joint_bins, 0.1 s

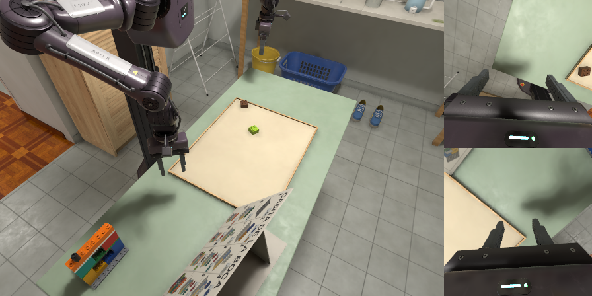R joints 65 118 -97 128 -57 -15 -22, 219 -485 124, 6 -12 -99, -88 -48 0, 54. L joints -48 130 28 120 -55 10 149, 403 280 178, 0 0 -100, 0 -100 0, 110. Torso joints 799. Base. Camera 478 -962 795, -14 66 -74, 97 22 1

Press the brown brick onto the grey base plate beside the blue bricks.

128 117 126 137 128 114 127 124 128 128 128 128 128 128 128 255 128 128 128 128
